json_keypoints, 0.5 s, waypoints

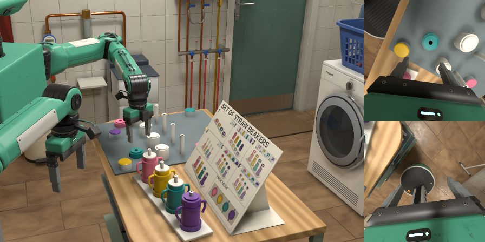R 361 -268 270, 0 0 -100, -21 -98 0, 110. L 433 289 115, 1 0 -100, 63 77 1, 76. Base. Camera 737 -1224 873, -8 91 -41, 99 10 2
{"right": {"points": [361.2, -267.5, 389.6, 374.7, -204.4, 269.4, 347.9, -331.6, 269.8]}, "left": {"points": [431.8, 288.3, 235.4, 463.6, 325.9, 115.9, 402.9, 251.8, 114.9]}, "base": [0.0, 0.0, 0.000]}

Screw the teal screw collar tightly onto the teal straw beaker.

{"right": {"points": [361.3, -267.3, 389.7, 374.8, -204.2, 269.5, 348.0, -331.4, 270.0]}, "left": {"points": [411.9, 325.6, 194.4, 438.1, 366.6, 74.8, 386.8, 285.7, 74.1]}}
